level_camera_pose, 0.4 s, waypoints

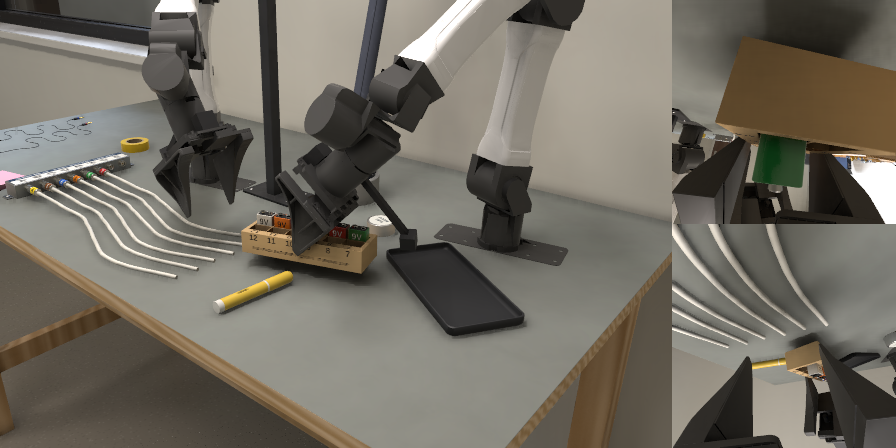R -196 361 906, 41 82 -41, 72 0 70, 75. L -37 385 824, -66 70 26, -39 -2 -92, 62. Camera 429, 0 40 92, 100 0 0
R451590477541582459572500570075 L491596456434570526461498408062

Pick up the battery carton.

R455593475561573468547499588075 L490602456433569527460497408052
